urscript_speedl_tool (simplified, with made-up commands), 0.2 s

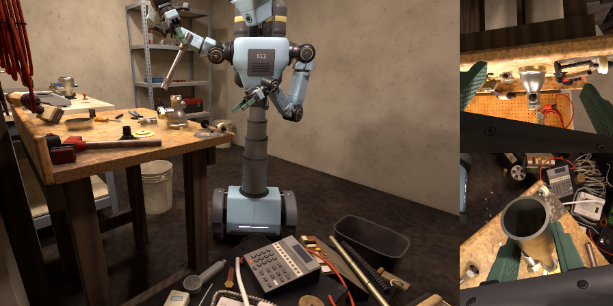R -185 -76 1128, 49 83 -27, 19 -40 -90, 36. L 45 192 1218, -74 53 -43, 36 -24 -90, 110. Camera 1154, 0 32 95, 100 -1 0

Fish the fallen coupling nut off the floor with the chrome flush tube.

right: speedl(in_tool([0.034, 0.030, -0.074, 0.00, 0.00, 0.00]), a=5)
right: rq_move(255)
left: speedl(in_tool([-0.073, 0.022, -0.047, 0.00, 0.00, 0.00]), a=5)
left: rq_move(1)
